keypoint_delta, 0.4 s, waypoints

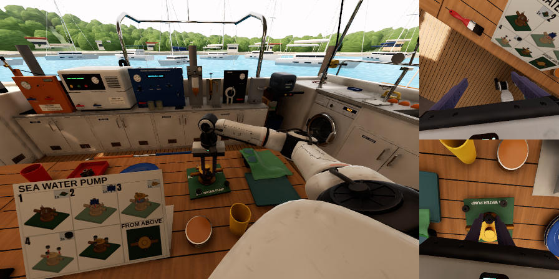R -4 486 465, 0 100 0, -100 0 -4, 34. L -468 285 0, 0 100 0, 69 0 72, 128. Base. Head -46 33. Camera 594, 0 54 84, 100 0 0

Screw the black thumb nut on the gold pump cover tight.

R500500499478499542521500460 B500500500
